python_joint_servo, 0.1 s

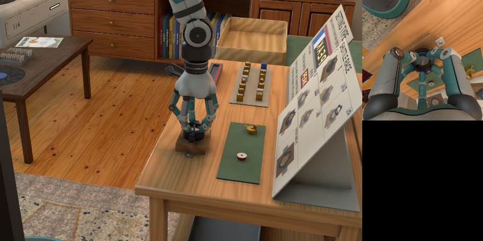R joints -13 52 104 -1 24 11, 552 115 65, 1 0 -100, 100 5 1, 42, tips 0 -26 145, 27 -10 146, 18 25 146, -19 25 145, -29 -10 145. Torso joints 862. Camera 783 -991 661, -21 86 -46, 97 25 3
arm.servo_j([-0.231, 0.906, 1.814, -0.010, 0.415, 0.188])
arm.gripper.move(0.042)
arm.move_thumb(0.000, -0.026, 0.145)
arm.move_index(0.027, -0.010, 0.146)
arm.move_middle(0.018, 0.025, 0.146)
arm.move_ring(-0.019, 0.025, 0.145)
arm.move_little(-0.029, -0.010, 0.145)
torso.move(0.862)

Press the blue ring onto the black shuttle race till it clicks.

arm.servo_j([-0.233, 0.921, 1.809, -0.019, 0.405, 0.198])
arm.gripper.move(0.027)
arm.move_thumb(0.000, -0.012, 0.137)
arm.move_index(0.005, -0.002, 0.133)
arm.move_middle(0.004, 0.006, 0.133)
arm.move_ring(-0.005, 0.007, 0.134)
arm.move_little(-0.007, -0.002, 0.134)
